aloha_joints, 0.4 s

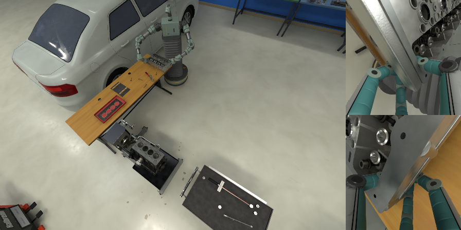R joints 67 61 -100 69 150 -105 73, 357 -432 812, -50 37 -78, 60 -51 -62, 22, tips 0 -29 143, 13 10 149, 4 11 142. L joints 66 20 -94 77 137 -69 116, 431 -47 829, -40 -59 -70, -38 -59 72, 22, tips 0 26 144, -1 -13 142, -11 -14 141. Torso joints 411. Base. Camera 2406 183 2515, -49 -8 -87, -2 100 -9
[1.153, 0.351, -1.647, 1.346, 2.389, -1.205, 2.019, 0.16, 0.000, 0.026, 0.144, -0.001, -0.013, 0.142, -0.011, -0.014, 0.141, 1.174, 1.061, -1.750, 1.196, 2.610, -1.830, 1.273, 0.15, 0.000, -0.029, 0.143, 0.013, 0.010, 0.149, 0.004, 0.011, 0.142, 0.411, 0.000, 0.000, 0.000]

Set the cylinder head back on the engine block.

[1.179, 0.382, -1.633, 1.394, 2.421, -1.213, 2.042, 0.06, 0.000, -0.001, 0.129, -0.027, 0.016, 0.112, 0.011, 0.006, 0.123, 1.216, 1.062, -1.771, 1.172, 2.715, -1.950, 1.329, 0.25, 0.000, -0.011, 0.135, -0.030, -0.017, 0.106, 0.027, -0.016, 0.112, 0.413, 0.000, 0.000, 0.000]
